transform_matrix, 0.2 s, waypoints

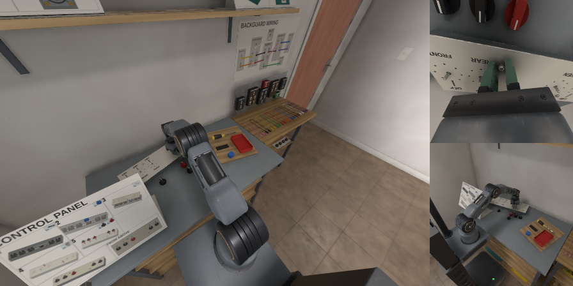R 647 1 73, 1 0 -100, -62 78 0, 17. Base. Camera 9 122 750, 59 -39 -71, -54 -84 0
matrix: -0.785 -0.620 0.011 0.647 -0.620 0.785 0.005 0.001 -0.011 -0.003 -1.000 0.073; gripper: 0.017
base: 0.000 0.000 0.000

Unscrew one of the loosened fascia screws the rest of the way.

matrix: -0.968 -0.251 0.004 0.647 -0.251 0.968 0.006 0.001 -0.006 0.005 -1.000 0.074; gripper: 0.000
